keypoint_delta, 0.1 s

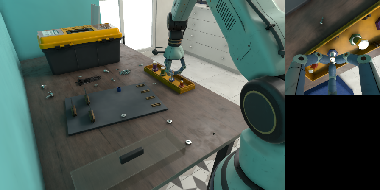R 144 410 847, 0 100 1, 54 -1 84, 14, tips 0 -15 133, 13 7 133, -13 7 133. Base. Camera 453, -1 53 85, 100 1 0

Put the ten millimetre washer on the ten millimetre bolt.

R500503500507499512492499489t500503498i495497497m505497497
